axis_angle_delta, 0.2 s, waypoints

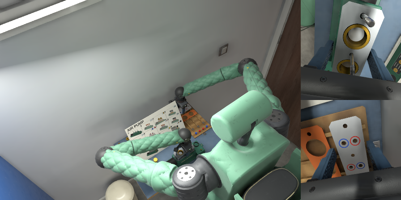R 777 -227 41, 0 0 -100, 100 0 0, 59. L 442 -5 96, 1 0 -100, 100 1 1, 66. Base. Camera -205 496 1636, 58 -28 -76, -53 -84 -10

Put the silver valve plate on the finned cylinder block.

right position: 0.0 0.0 -1.2; rotation: 0.38 -0.91 0.17 0.1
left position: 0.0 0.0 0.0
base: 0.0 0.0 0.0
